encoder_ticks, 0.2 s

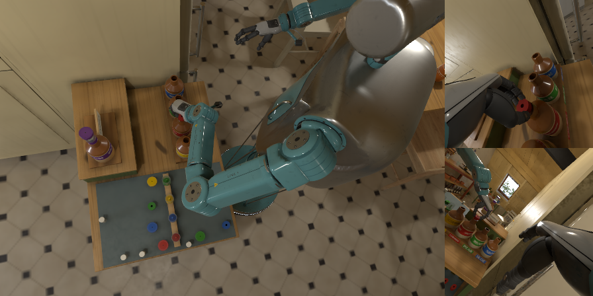R joints -2 71 -36 125 35 -7 16, 354 -201 311, 33 34 -88, 62 63 48, 96, tips 15 -12 123, 21 106 124, 4 106 125. L joints 34 41 -72 106 9 -63 70, 416 161 184, 1 -1 -100, -100 7 -1, 23, tips 15 -28 124, 24 -66 125, 6 -65 125. Torso joints 527. Base. Camera 165 535 1194, 4 -33 -94, -83 -54 15
2028,2859,1635,3475,2448,1967,2232,96,15,-12,123,21,106,124,4,106,125,2429,2511,1230,3251,2146,1337,2844,23,15,-28,124,24,-66,125,6,-65,125,527,0,0,2048

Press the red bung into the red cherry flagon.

2029,2860,1634,3474,2448,1968,2232,96,15,-12,123,21,106,124,4,106,125,2444,2530,1216,3243,2177,1399,2785,7,17,-46,119,22,-54,122,6,-58,122,527,0,0,2048
